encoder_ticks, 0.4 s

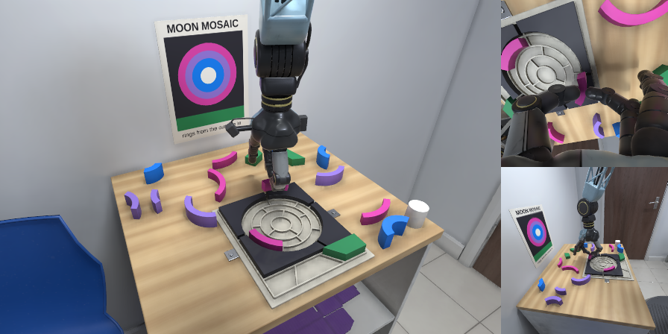R joints -8 43 -11 110 16 28 -7, 687 -8 66, 1 0 -100, 99 -14 1, 8, tips 0 -19 158, 30 100 174, 0 12 160, -30 100 174. Torso joints 530. Base. Camera 161 209 470, 80 -25 -55, -30 -95 -1
1956,2537,1920,3295,2231,2369,1974,8,0,-19,158,30,100,174,0,12,160,-30,100,174,530,0,0,2048

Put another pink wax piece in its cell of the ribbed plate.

1952,2538,1896,3320,2279,2354,2058,0,0,-15,156,30,100,174,0,6,158,-30,100,174,530,0,0,2048
